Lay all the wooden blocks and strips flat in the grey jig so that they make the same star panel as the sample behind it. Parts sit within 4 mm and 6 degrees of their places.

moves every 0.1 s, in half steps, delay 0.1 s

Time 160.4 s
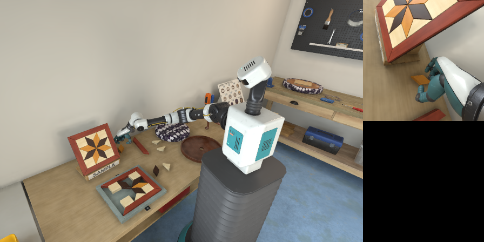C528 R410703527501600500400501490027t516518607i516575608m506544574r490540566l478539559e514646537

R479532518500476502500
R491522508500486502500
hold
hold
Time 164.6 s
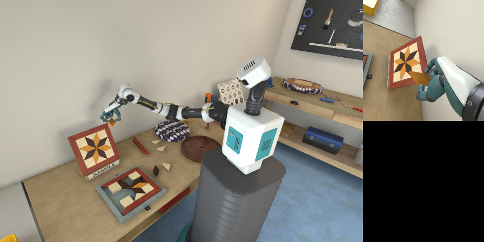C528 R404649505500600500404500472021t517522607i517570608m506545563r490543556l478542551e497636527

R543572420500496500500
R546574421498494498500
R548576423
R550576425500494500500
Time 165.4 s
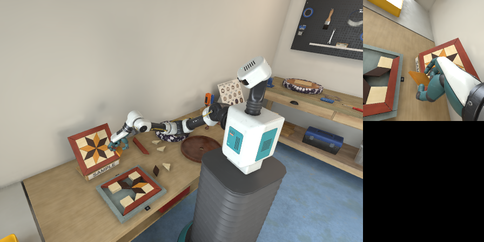C528 R422679475500600500406500466021t517522607i517570608m506545563r490543556l478542551e509659519

R555574430500494500500
R557576430500494500500
R555578432500494500500
R553574438
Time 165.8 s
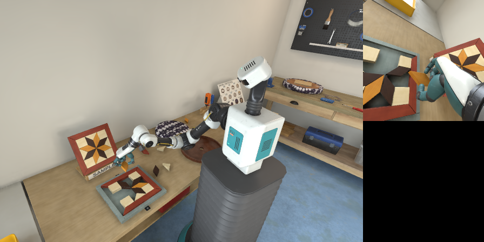C528 R432695461500600500407500463021t517522607i517570608m506545563r490543556l478542551e519674506

R543564452500496500500
R529546469
R514520486
hold
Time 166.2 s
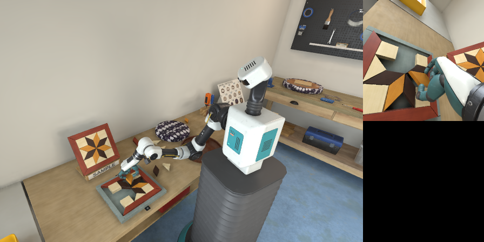C528 R439706452500600500408500461021t517522607i517570608m506545563r490543556l478542551e530683494

hold
hold
hold
R502504500496500501500
R500510500494502501500
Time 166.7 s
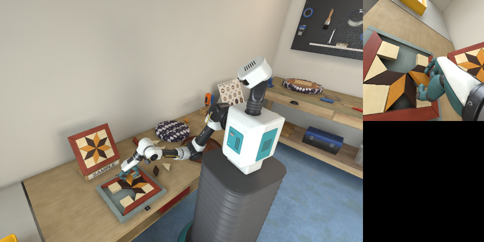C528 R439707452500600500408500461021t517522607i517570608m506545563r490543556l478542551e530683493

R502518500
R502518500
R502518500
R502514502t501504499i501494498
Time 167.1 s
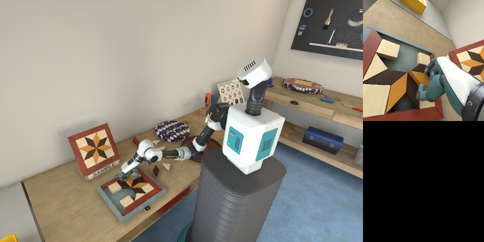C528 R439711452500600497408499462021t517522607i517570608m506545563r490543556l478542551e532683494

R502508502t500501499i500498499
Rt500499500i500501500
R502498500t499497500i500503500
hold
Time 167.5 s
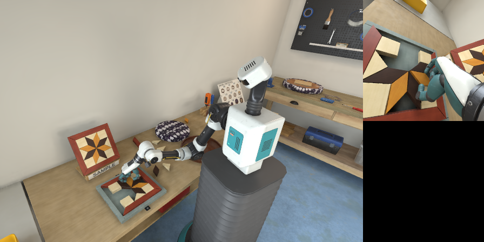C528 R439713453500600497408499462022t517521607i517571608m506545563r490543556l478542551e533684495

Rt500499500i500503500m500499504r500499502l500499501
Rm500500506r500498506l501498505
Rm500500506r500499504l500498504
Rm500500506r500497505l501498506
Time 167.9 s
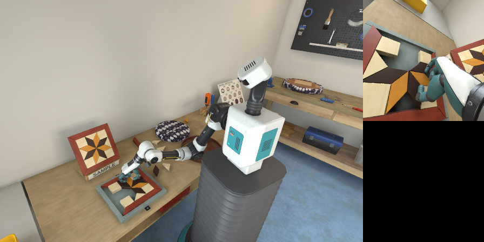C528 R439713453500600497408499462025t517519607i517574608m506544567r490541559l478540553e533684495

Rm500499505r500498504
R500498500m500499504l501499504
Rr500500502
Rm500500501r500500502
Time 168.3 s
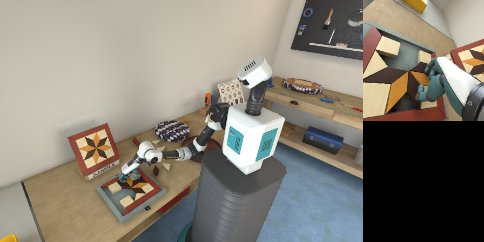C528 R439713453500600497408499462024t517520607i517574608m506543573r490539564l479539558e533684495

hold
Rr500501501
hold
R502494498
R502484498
R502474498
R502466500
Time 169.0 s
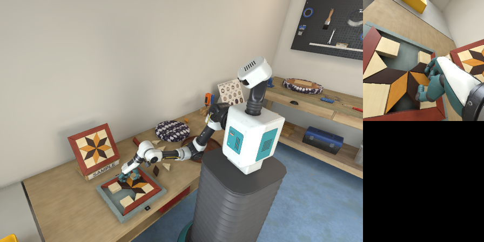C528 R439711453500600497408499462024t517520607i517574608m506543574r490540566l479539559e532683495

R505474507500504502500
R510488521502510502500
R517504540507520503500
R524510559511528502500
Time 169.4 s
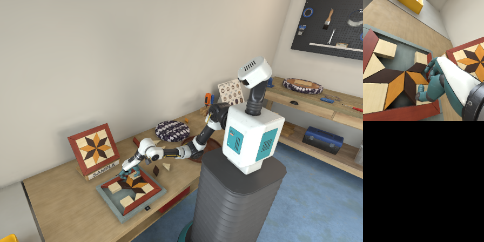C528 R440708455499600498406498466024t517520607i517574608m506543574r490540566l479539559e532683497

R526508569512534502500
R524504571512536502500
R522500569512538502500
R520496570514538502500
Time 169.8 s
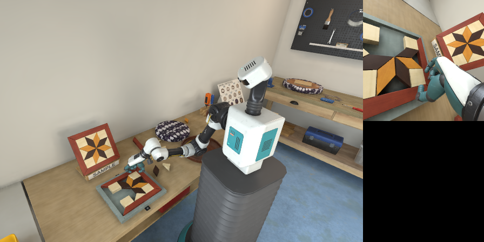C528 R444710469498600506401499488024t517520607i517574608m506543574r490540566l479539559e538683503

R518492570514536500500
R518490570514536500500
R514486571514536498500
R512486573514538498500
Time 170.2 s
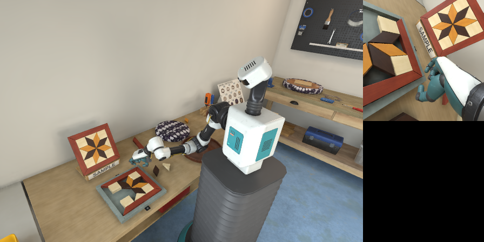C528 R448709483500599515401498513024t517520607i517574608m506543574r490540566l479539559e541681510

R509484576513538496500
R507484578513536496500
R505484580513536494500
R504486584513536494500
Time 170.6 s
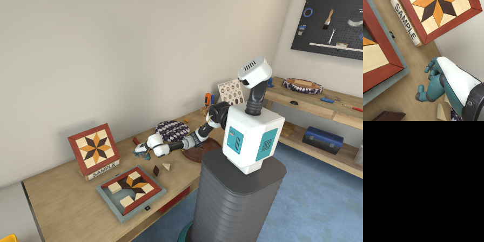C528 R450706499508597523407499537024t517520607i517574608m506543574r490540566l479539559e538676518

R503488589513536492500
R501490593511536492500
R504494595511538492500
R506498594511538492500
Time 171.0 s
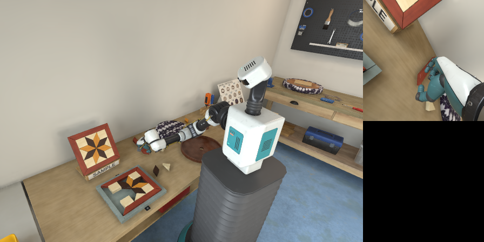C528 R451705517519595527419500559024t517520607i517574608m506543574r490540566l479539559e533667529

R511502587511536490500
R516506584510536488500
R519508578508536488500
R524508571509536490500
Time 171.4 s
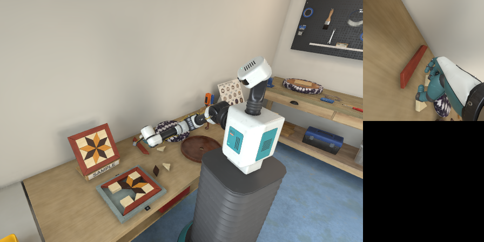C528 R454706535532591526437500577024t517520607i517574608m506543574r490540566l479539559e528657537

R527506566509536490500
R532506559508536488500
R531504552506534489500
R529504542504530489500
